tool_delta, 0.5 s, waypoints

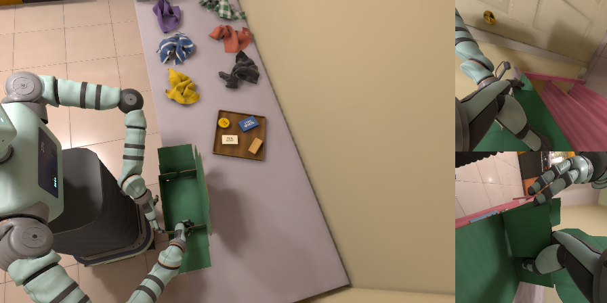R -32 1149 175, 56 79 25, -26 -12 96, 0, tips 13 34 104, 19 44 105, 2 44 105. L -153 1134 227, 46 88 11, -23 0 97, 81, tips 13 31 89, 18 -110 90, 4 -111 90. Base. Camera 1180, 9 91 41, 99 -10 0

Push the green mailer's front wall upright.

R503500501499482498500t509527486i497485492m502488493 L498500502500500500500t500500500i500500500m499501501 B500500500
